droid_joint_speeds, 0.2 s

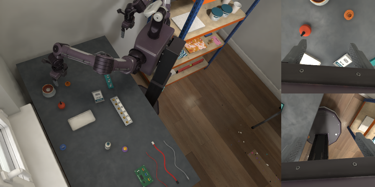R joints -24 143 64 141 -58 44 -165, 286 -112 256, 0 0 -100, 0 -100 0, 110. L joints -14 134 -2 98 -62 39 116, 430 478 222, -1 0 -100, 5 -100 0, 86. Torso joints 687. Base. Camera -180 996 1489, 9 -49 -87, -87 -47 18

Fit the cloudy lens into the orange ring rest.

[0.01, -0.01, 0.01, 0.01, 0.00, 0.01, 0.01, 0.00, -1.00, 0.13, 0.53, -0.83, 0.18, 0.15, 0.08, 0.51, -0.001, 0.000, 0.000, 0.00]
